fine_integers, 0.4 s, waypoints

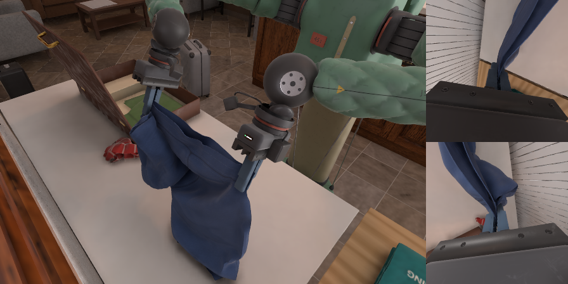R 877 -124 342, 44 0 -90, 90 -1 44, 4. L 880 209 343, 44 0 -90, -90 0 -44, 3. Base. Camera 1146 394 736, -52 -53 -67, -72 69 1
87708,-12355,34224,19738,19551,4580,425,88041,20888,34266,-19623,19674,-4553,310,0,0,0

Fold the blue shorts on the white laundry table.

83958,-12364,30421,19492,19318,4932,0,84254,20898,30506,-19372,19403,-4965,0,4,-1,0
